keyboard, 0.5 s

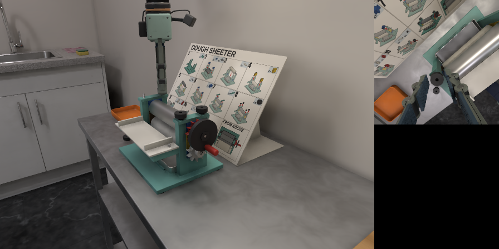R -74 184 714, 0 100 1, 11 1 -99, 36. Base. Camera 1171, -1 40 92, 100 2 0

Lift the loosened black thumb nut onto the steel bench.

> e58
